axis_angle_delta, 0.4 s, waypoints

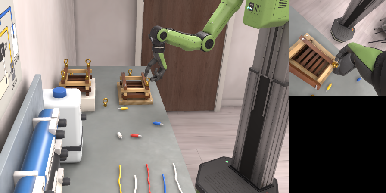R 586 -170 134, 59 -13 -80, -77 22 -60, 24, tips 15 27 125, 23 66 125, 6 67 125, -10 40 66. Base. Camera 1399 1189 784, -45 -78 -43, -87 48 5

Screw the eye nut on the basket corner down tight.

position: 0.5 -0.3 -0.7; rotation: -0.12 0.09 0.99 5.1; gripper: 2.4; thumb: 0.0 -0.1 0.0; index: -0.1 -0.1 0.0; middle: 0.0 0.0 0.0; ring: 0.0 0.0 0.0
base: 0.0 0.0 0.0
